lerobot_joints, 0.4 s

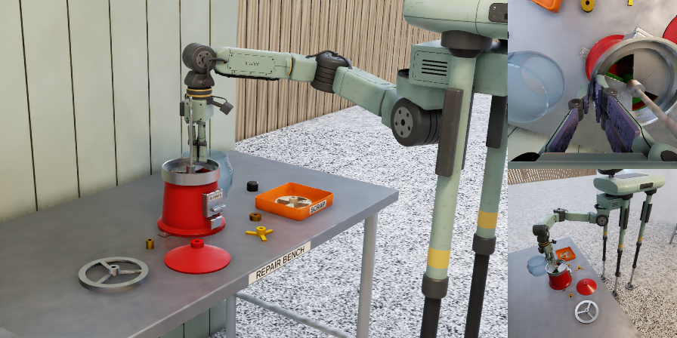R joints 28 97 -83 91 -82 97 -141, 745 168 165, 0 1 -100, -42 91 1, 7. Torso joints 611. Base. Camera -368 1381 645, 58 -75 -30, -79 -62 2
{"j1.pos": 28.3, "j2.pos": 97.5, "j3.pos": -82.5, "j4.pos": 91.0, "j5.pos": -81.9, "j6.pos": 96.9, "j7.pos": -141.3, "grip.pos": 6, "t1.pos": 610.7, "forward.pos": 0.0, "left.pos": 0.0, "turn_left.pos": 0.0}

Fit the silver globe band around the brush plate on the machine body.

{"j1.pos": 28.1, "j2.pos": 97.7, "j3.pos": -82.7, "j4.pos": 91.0, "j5.pos": -82.1, "j6.pos": 97.1, "j7.pos": -141.1, "grip.pos": 21, "t1.pos": 610.7, "forward.pos": -0.1, "left.pos": 0.0, "turn_left.pos": 0.0}
